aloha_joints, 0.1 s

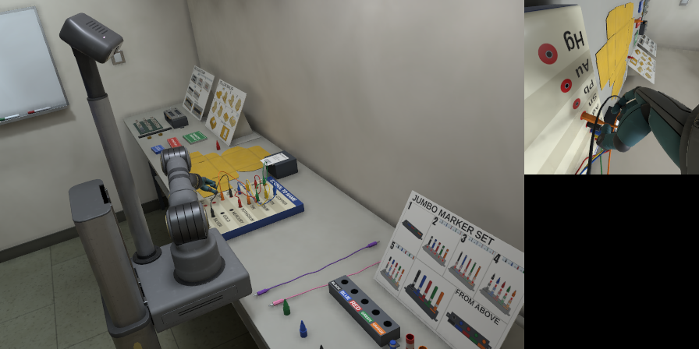R joints -78 66 4 67 -93 43 58, 300 568 89, 74 -19 -64, 24 97 0, 13, tips 14 21 91, 14 58 91, 5 36 63. Torso joints 588. Base. Camera -108 -1091 981, 31 84 -45, 90 -41 -14
[-1.365, 1.152, 0.064, 1.162, -1.615, 0.746, 1.010, 0.16, 0.014, 0.021, 0.091, 0.014, 0.058, 0.091, 0.005, 0.036, 0.063, 0.588, 0.000, 0.000, 0.000]

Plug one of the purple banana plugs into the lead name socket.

[-1.375, 1.007, 0.126, 1.194, -1.489, 0.835, 0.855, 0.16, 0.015, 0.021, 0.091, 0.014, 0.057, 0.091, 0.005, 0.036, 0.063, 0.588, 0.000, 0.000, 0.000]
